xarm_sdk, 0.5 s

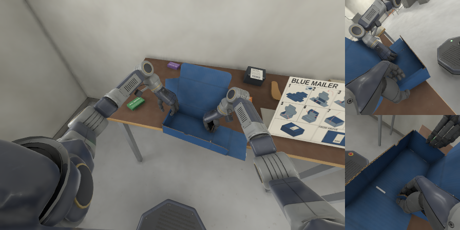R 550 -57 797, -13 -27 -95, 0 96 -27, 0, tips 20 39 123, 21 52 125, 4 47 123, -12 43 120, -28 49 109. L 544 188 874, 0 0 -100, 10 99 0, 36, tips 15 -22 124, 21 -72 125, 4 -73 126, -12 -73 122, -27 -75 109. Base. Camera 102 24 1437, 59 18 -78, 30 -96 0
right.set_servo_cartesian([550.3, -57.0, 797.4, -164.3, -7.2, 178.2])
right.set_gripper_position(0)
right.move_thumb(19.9, 38.7, 123.1)
right.move_index(21.2, 51.8, 124.8)
right.move_middle(3.6, 47.4, 123.3)
right.move_ring(-12.1, 43.4, 120.1)
right.move_little(-27.5, 48.7, 109.1)
left.set_servo_cartesian([543.6, 188.0, 874.4, 179.8, 0.2, 174.0])
left.set_gripper_position(315)
left.move_thumb(14.9, -21.8, 124.3)
left.move_index(20.8, -72.1, 125.3)
left.move_middle(4.2, -72.7, 125.7)
left.move_ring(-12.2, -72.9, 121.8)
left.move_little(-27.2, -74.6, 109.2)
base.move(0.0, 0.0, 0.0)

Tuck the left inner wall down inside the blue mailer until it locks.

right.set_servo_cartesian([545.8, -62.5, 781.1, -161.7, -9.0, 177.8])
right.move_thumb(21.0, 73.4, 104.3)
right.move_index(19.0, 32.3, 115.0)
right.move_middle(4.7, 40.6, 119.2)
right.move_ring(-11.7, 42.0, 119.3)
right.move_little(-28.0, 48.9, 109.2)
left.set_servo_cartesian([552.3, 202.7, 871.2, 179.9, 0.0, 174.1])
left.set_gripper_position(318)
left.move_thumb(15.0, -22.0, 124.2)
left.move_index(20.7, -72.3, 125.3)
left.move_middle(4.3, -72.8, 125.7)
left.move_ring(-12.3, -72.9, 122.0)
left.move_little(-27.2, -74.7, 109.2)
